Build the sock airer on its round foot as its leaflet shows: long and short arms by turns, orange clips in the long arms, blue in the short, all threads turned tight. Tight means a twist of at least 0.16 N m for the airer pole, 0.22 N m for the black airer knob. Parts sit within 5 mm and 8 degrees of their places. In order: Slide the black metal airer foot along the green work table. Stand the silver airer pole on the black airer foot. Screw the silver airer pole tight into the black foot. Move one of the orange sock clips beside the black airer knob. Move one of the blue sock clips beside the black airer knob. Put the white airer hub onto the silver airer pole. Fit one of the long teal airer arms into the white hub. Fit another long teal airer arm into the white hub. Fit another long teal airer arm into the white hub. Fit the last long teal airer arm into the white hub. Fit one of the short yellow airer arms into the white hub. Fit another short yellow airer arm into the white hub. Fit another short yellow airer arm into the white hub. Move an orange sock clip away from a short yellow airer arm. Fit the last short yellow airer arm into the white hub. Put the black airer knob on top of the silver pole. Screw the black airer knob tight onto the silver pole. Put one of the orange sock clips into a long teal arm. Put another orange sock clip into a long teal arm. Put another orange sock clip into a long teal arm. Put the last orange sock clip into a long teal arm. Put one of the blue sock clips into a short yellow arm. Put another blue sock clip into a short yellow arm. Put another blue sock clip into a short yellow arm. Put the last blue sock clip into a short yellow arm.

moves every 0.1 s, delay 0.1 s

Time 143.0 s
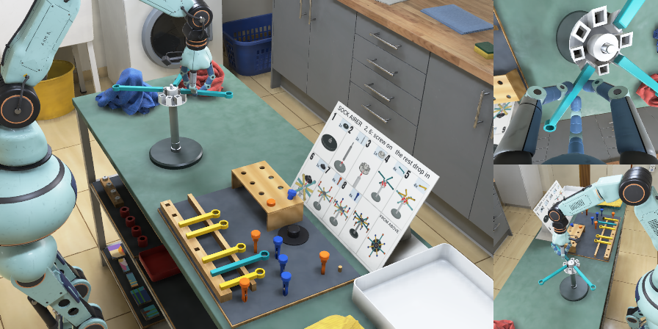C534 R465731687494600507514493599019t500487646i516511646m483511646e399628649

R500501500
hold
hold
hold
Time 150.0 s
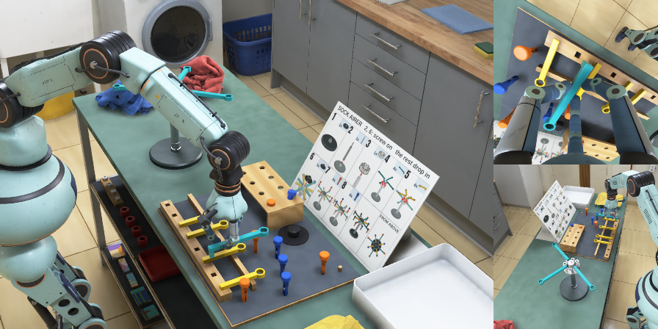C534 R490759552495600498459500591020t500484647i517508647m483508647e425659590

R483476546500525499500
R481478550499527500500
R481479551500526500500
R482478551500526500500
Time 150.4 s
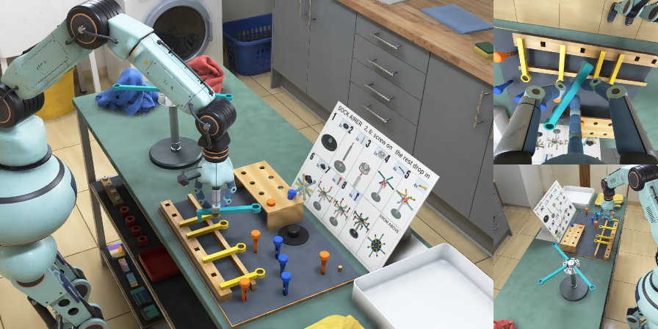C534 R482749572496600498496502600020t500484647i517508647m483508647e418643602

R481478551500527500500
R481479551500527500500
R481478551501527500500
R481479551501526500500
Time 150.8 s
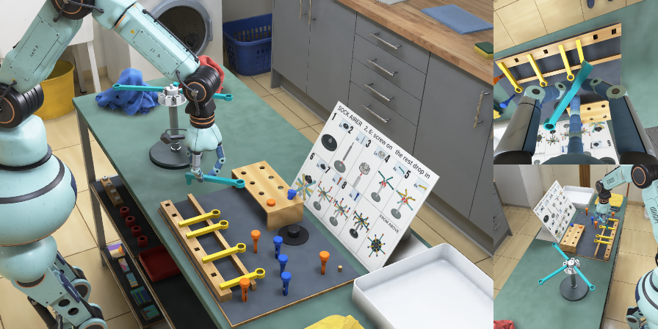C534 R474740594498600499535502594020t500484647i517508647m483508647e407630614

R481479552501526500500
R481478552501527501500
R481478552501527501500
R481478552501527500500
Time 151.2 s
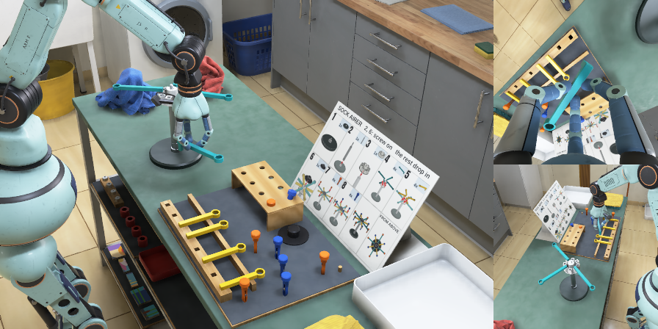C534 R466730617498600500569502572020t500484647i517508647m483508647e395622624

R481478551501526500500
R481479551501526501500
R481481552501526501500
R481484553501526500500
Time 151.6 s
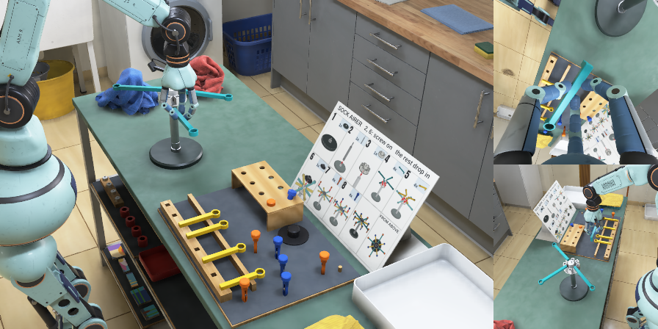C534 R457721639499600500592501540020t500484647i517508647m483508647e383617631

R480488554501527500500
R480493554501528501500
R482500550501526501500
R485506542502522500500
